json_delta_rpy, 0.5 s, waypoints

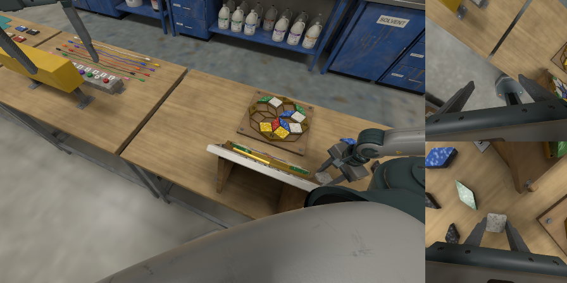R 230 -557 25, 0 1 -100, 100 -9 0, 53. L 621 173 469, 0 0 -100, 0 -100 0, 128. Base. Head -20 57. Camera 120 -26 735, 51 -19 -84, -34 -94 0

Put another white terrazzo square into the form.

{"right": {"position": {"x": 39.4, "y": -7.5, "z": 48.1}, "rotation": {"roll": 0.1, "pitch": 0.1, "yaw": -2.6}, "grip": 0.34}, "left": {"position": {"x": -0.2, "y": 0.0, "z": 0.1}}, "base": {"forward": 0.1, "left": 0.0, "turn_left": 0.0}, "head": {"pan": 0.1, "tilt": -0.1}}
